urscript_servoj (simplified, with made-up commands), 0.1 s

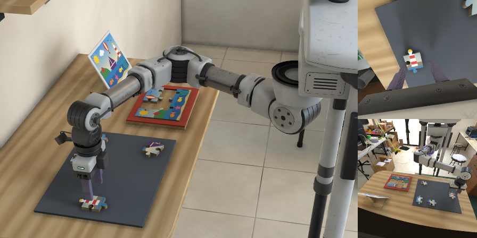R joints 30 94 -88 96 -85 91 70, 744 166 59, -1 1 -100, -8 -100 -1, 59. Torso joints 615. Base. Camera 312 1278 1030, 15 -83 -54, -99 -17 -2
servoj([0.5291, 1.6417, -1.5419, 1.6809, -1.4861, 1.5885, 1.2293])
rq_move(118)
set_torso([0.615])
set_base([0.000, 0.000, 0.0000])

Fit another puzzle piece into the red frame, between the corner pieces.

servoj([0.5068, 1.6357, -1.5475, 1.6664, -1.4928, 1.5781, 1.2346])
